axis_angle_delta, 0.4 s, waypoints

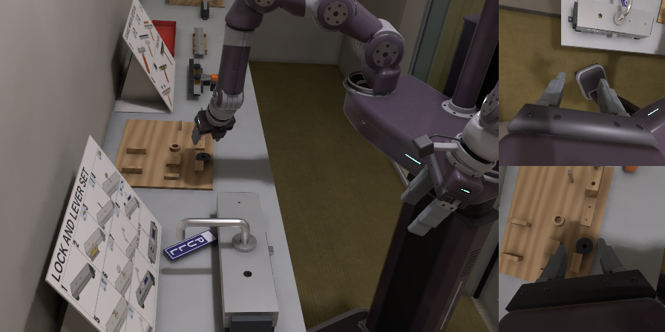R 374 -455 96, -3 -54 -84, -100 8 -2, 56. L 348 253 346, 22 -29 -93, -53 -84 14, 60. Base. Camera 969 685 879, -46 -69 -56, -86 50 8

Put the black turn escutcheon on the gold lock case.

right position: -0.2 -1.6 -4.9; rotation: 0.03 -0.01 -1.00 16.0
left position: 0.1 0.0 0.0; rotation: -0.98 0.20 0.02 0.1
base: 0.0 0.0 0.0
